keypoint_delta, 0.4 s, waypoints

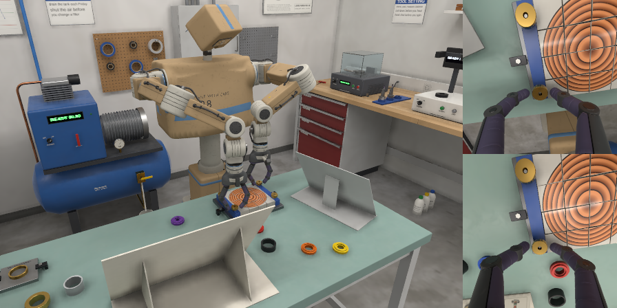R 4 671 1014, 0 100 0, 96 0 29, 34, tips 0 -26 146, 0 25 147. L 108 671 1197, 0 100 0, -93 0 -37, 33, tips 0 25 146, 0 -25 146. Base. Camera 728, -1 41 91, 100 1 0

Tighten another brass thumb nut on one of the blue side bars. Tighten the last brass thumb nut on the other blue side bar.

R500500500535501465466500536t500500500i500500500 L499500500537500463465499536t500500500i500500500
